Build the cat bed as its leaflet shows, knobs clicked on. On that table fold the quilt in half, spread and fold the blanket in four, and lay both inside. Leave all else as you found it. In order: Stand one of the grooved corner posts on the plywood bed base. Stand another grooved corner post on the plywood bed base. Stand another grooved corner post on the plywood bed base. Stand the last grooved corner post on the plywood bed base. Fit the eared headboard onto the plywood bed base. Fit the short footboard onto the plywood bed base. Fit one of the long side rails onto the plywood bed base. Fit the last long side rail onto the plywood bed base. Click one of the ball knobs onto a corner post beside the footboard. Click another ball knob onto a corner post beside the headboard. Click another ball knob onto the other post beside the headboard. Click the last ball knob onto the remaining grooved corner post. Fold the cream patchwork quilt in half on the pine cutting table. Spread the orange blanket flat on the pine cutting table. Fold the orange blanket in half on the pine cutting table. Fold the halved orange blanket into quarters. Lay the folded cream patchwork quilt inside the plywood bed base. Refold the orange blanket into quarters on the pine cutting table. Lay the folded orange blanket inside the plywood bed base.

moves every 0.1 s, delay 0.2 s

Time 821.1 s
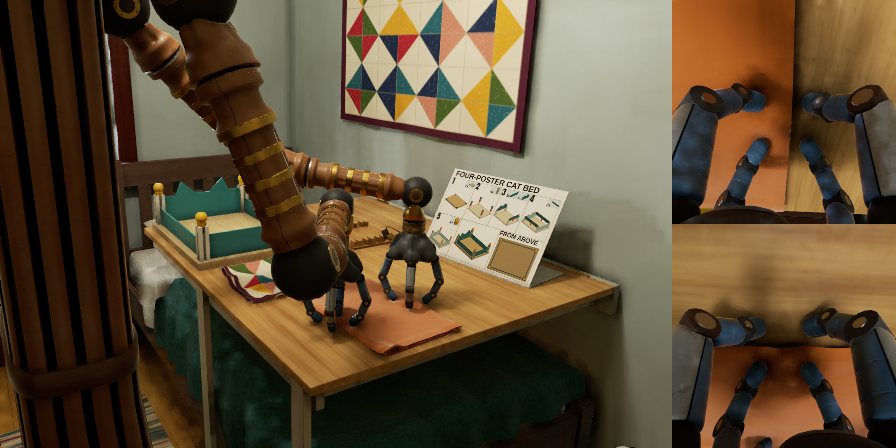C517 R503653568500600500518500598060t500461679i540500679m501541679r460499679e489582465 L552653602499600499517501599059t500539679i540501679m499460679r460500679e451561611

R501503501t500505500i494500500m499495500r504501500 L496503499t500495500i494499500m501504500r505500500
R501503501t500505500i494500500m499496500r504501500 L497503498t500495500i495499500m501504500r505500500
R501503501t500505500i494500500m499496500r504502501 L497502498t500495500i495499500m501504501r506500500
R501503501t500505500i494500500m499496501r504502501 Lt500495500i495498500m501504501r506500500
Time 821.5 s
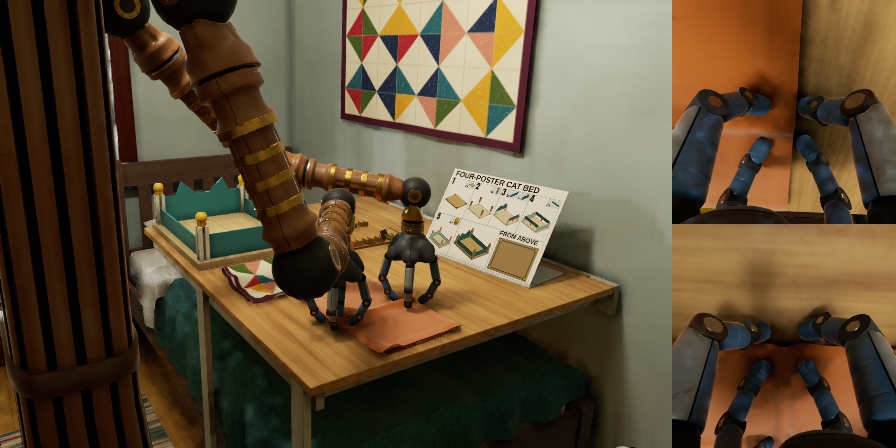C517 R504653569500600500518500598048t500468679i533500679m501535678r465498678e489582466 L551653601499600499517501599049t500533679i534502679m499464678r466500679e450561611

R501503501t500505500i494500500m499496501r504502501 L497503499t500495500i495498500m501504500r506500500
R500503501t500505500i494500499m499496500r504501500 L497503498t500495500i495499500m501506500r506500500
R500503501t500505500i494500499m499495500r505501500 L497503498t500495500i495499500m501506500r506500500
R501503501t500505500i494500500m499495500r505501500 L497503498t500494500i495499500m501505500r506500500
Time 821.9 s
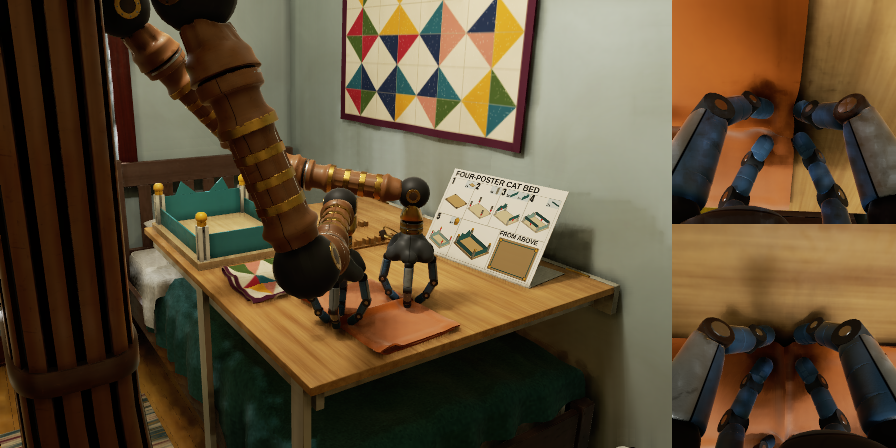C517 R505653569500600500518500598039t500473679i527500679m501531679r469499679e489582466 L551653601499600499517501599040t500527679i529501679m499468679r472500679e449562611

R501503501t500505500m499495500 L497503499t500494500i495499500m501506500r506500500
R501503501t500505500i495500500m499495500r504501500 L496503499t500494500i494499500m501506500r507500499
R501503501t500505500i494500500m499495500r504501500 L496503498t500494500i494499500m501506500r507500499
R501503501t500505500i494500500m499495500r504502501 Lt500493499i494499499m501507499r507500499
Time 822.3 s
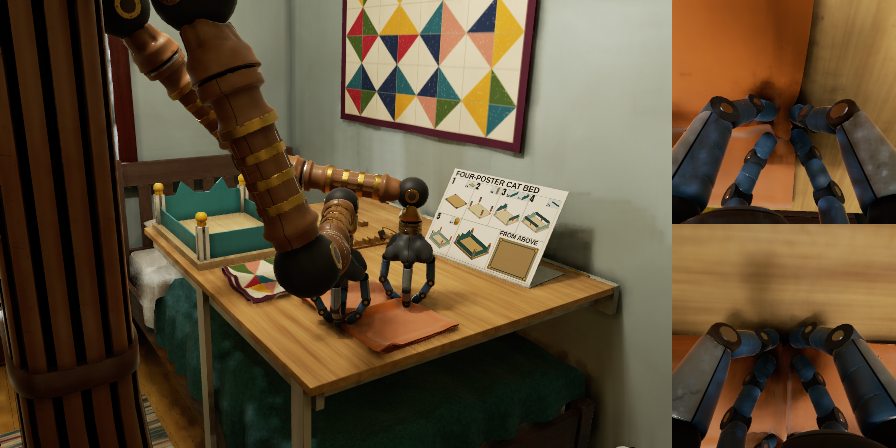C517 R505653570500600500518500598026t500480679i521500679m501526679r475498678e489582467 L550653600500600499517501599026t500520680i524501679m499474680r479500680e448563611

R501503501t500505500i494500500m498495500r504502501 L497503498t500493499i494499499m502506499r506499499
Rt500505500i493500499m498495500r505502500 Lt500493499i498499499m502504499r507499499
Rt500506500i493500499m498494500r506502500 Lt500495499m501501499r507499499
Rt500506499i492500498m498494499r501502499 L498504500t500498498r508500498
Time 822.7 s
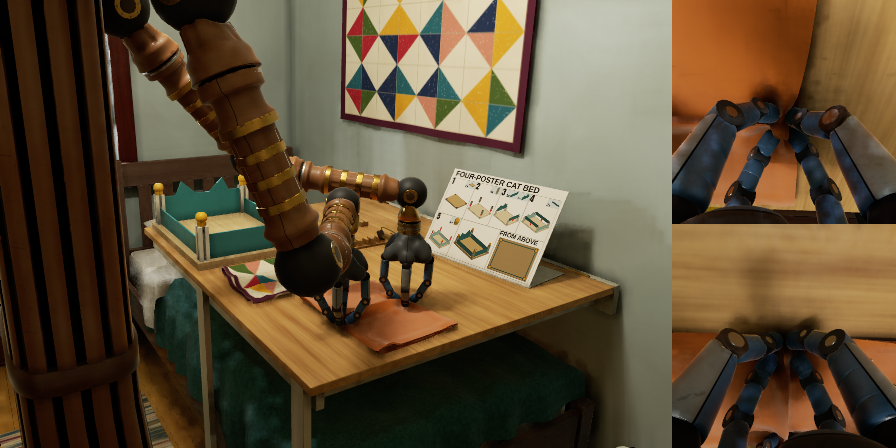C517 R506653571500600500518500598017t500485679i516500680m502522679r478498679e490582468 L549653600500600499517501599017t500515680i521501680m499478679r483500680e447563611

Rt500507499i491500498m498499499 Lt500492496i492499497m501508497r510500495
Rt500507499i496500498 Lt500483490i478499488m501521489r523500485
Rt500508499 Lt500474484i467499479m501533480r534500475
Rt500507496i487500493m499490496r508501497 Lt500472481i464500475m501535476r537501471
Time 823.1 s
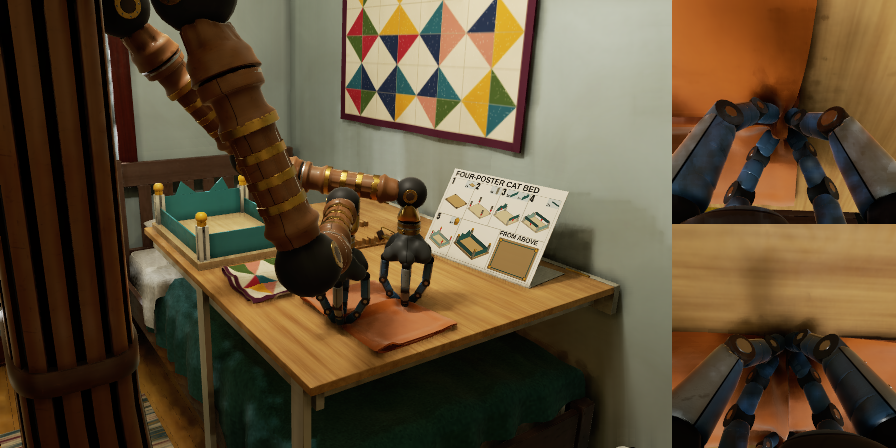C517 R506653571500600500518500598011t500490680i514500682m501521679r479499679e490582468 L549653600500600499517501599014t500513680i520500679m499480678r486499680e447564611

Rt500515490i473500484m499476488r521501489 Lt500473482i466500477
Rt500523483i461499473m499465478r533501479 Lr536501472
Rt500525482i459499470m499464475r533501477 Li468501478
hold
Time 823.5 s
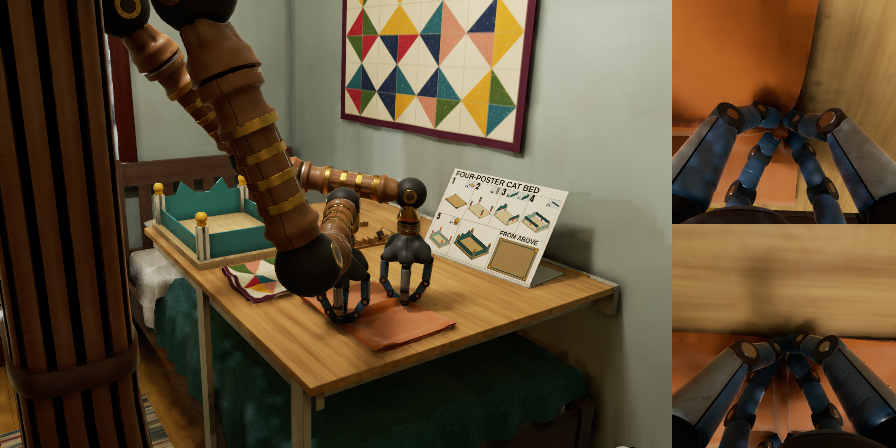C517 R506653571500600500518500598003t500494679i511501680m501517678r484498677e490582468 L549653600500600499517501599010t500512679i517499677m499482677r487499679e447564611

Rr527503481
R499502500 L499502500
R499500500 L499500500
R499497499 L499496500
R499492499m500466476 L499492500
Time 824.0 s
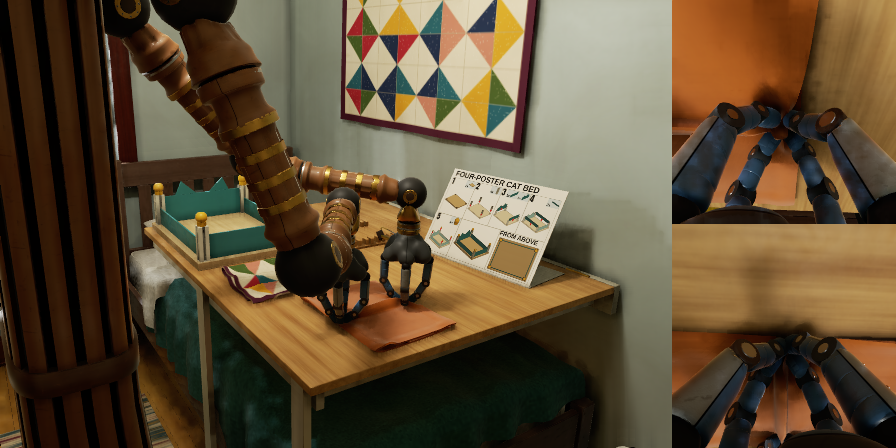C517 R506653571500600500518500598003t500494679i511501680m500517678r487497675e490582468 L549653600500600499517501599010t500512679i517499677m499482677r487499680e447564611

R499487500 L499488500
R499485500 L499484500501501500500e501496507
R498483500 L499483500e501495508
R499483500 L499482500e501495506
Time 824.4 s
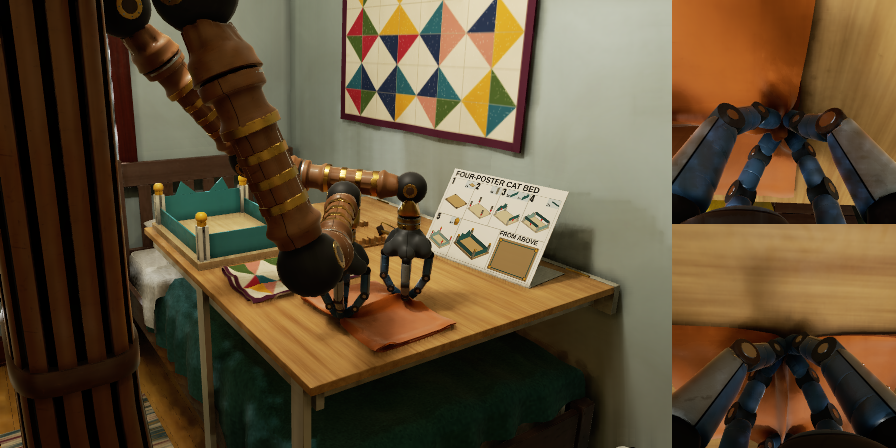C517 R506648571500600500518500598003t500495679i511502680m500517678r487497675e491582467 L549648600500600500517500599010t500512679i517498677m499482677r487499679e446564613

R499483500 L499482500
R499483499 L499483500500500500500
R499483499 L499483500
R499483500 L499483499
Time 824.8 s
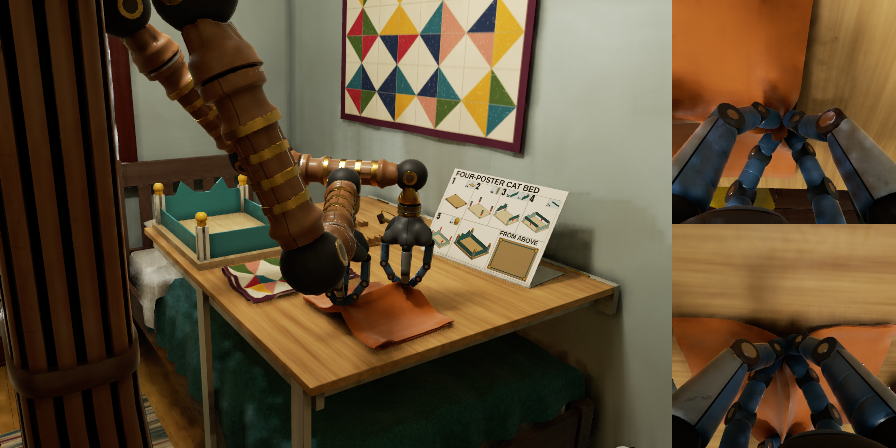C517 R506640571500600500517500598003t500495679i511502680m500517678r487497675e492581468 L549640600500600500518500598010t500512679i517498677m499482677r487499679e445563615

R499483500 L499482500
R499483500 L499482500
R499483499 L499483500
R499486499 L499485499
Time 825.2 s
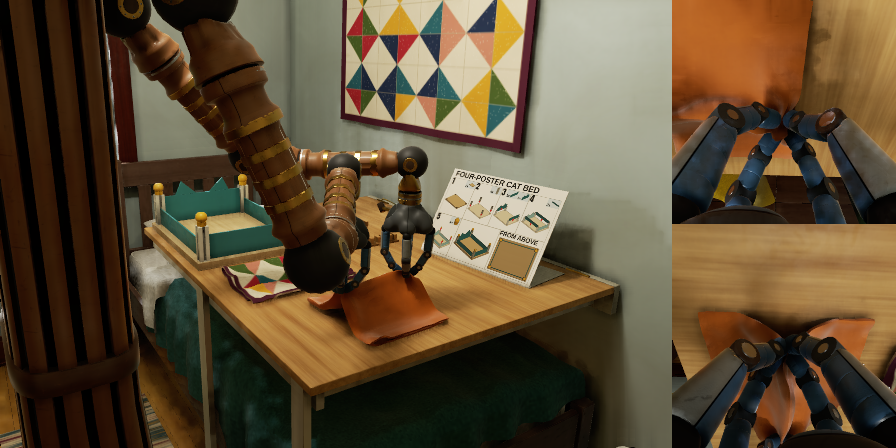C517 R506631571500600500518500598003t500495679i511502680m500517678r487497675e493580469 L549631600500600500518500598010t500512679i517498677m499482677r487499679e445563617

R499488500 L499487499
R499491499 L499491500501500500500
R499494499 L499494500
hold
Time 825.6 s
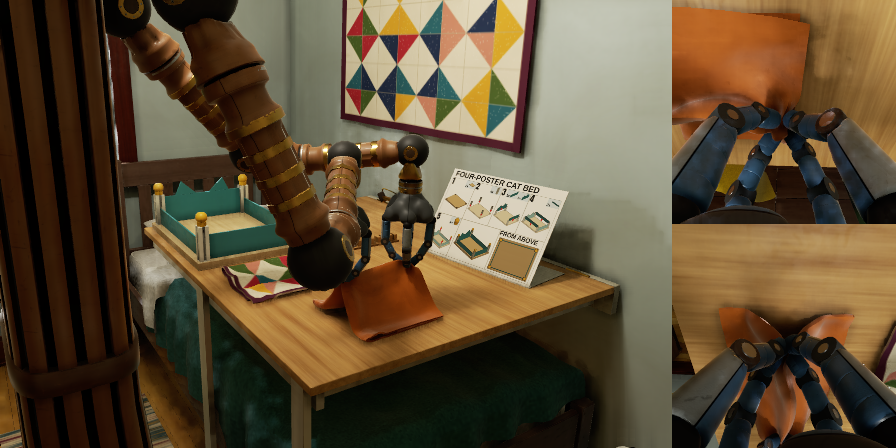C517 R506626571500600500517500598003t500495679i511502680m500517678r487497675e494580470 L549626600500600501518499598010t500512679i517498677m499482677r487499679e446562618

R499500500
hold
hold
hold
hold
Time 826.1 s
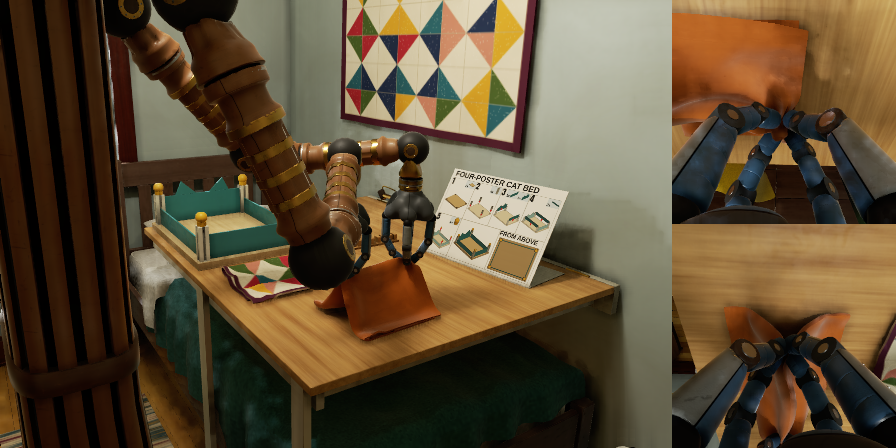C517 R506625571500600500518500598003t500495679i511502680m500517678r487497675e495580470 L549625600500600501518499598010t500512679i516498677m499482677r487499679e446562618

R499501499
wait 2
R499497499 L499496500
R499492499 L499491500
R500486499e518491504 L500486501
R500482500e529485504 L500482501
R501478500500500499500e532482505 L500477502499500501500
